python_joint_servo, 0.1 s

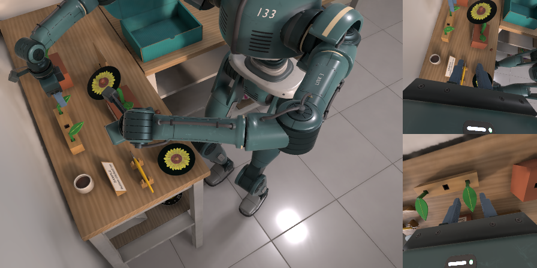R joints 77 50 -83 63 86 -86 29, 541 -406 905, -6 1 -100, -28 -96 0, 44. L joints 97 18 -96 70 133 -66 118, 514 -45 1067, -18 -63 -76, -96 27 0, 30. Torso joints 423. Base. Camera 747 438 1755, -41 -39 -82, -69 72 0
right.servo_j([1.339, 0.879, -1.452, 1.104, 1.493, -1.502, 0.499])
right.gripper.move(0.044)
left.servo_j([1.689, 0.321, -1.680, 1.227, 2.319, -1.157, 2.052])
left.gripper.move(0.030)
torso.move(0.423)
base.move(0.000, 0.000, 0.000)

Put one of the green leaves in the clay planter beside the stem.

right.servo_j([1.304, 0.865, -1.452, 1.079, 1.484, -1.466, 0.485])
right.gripper.move(0.041)
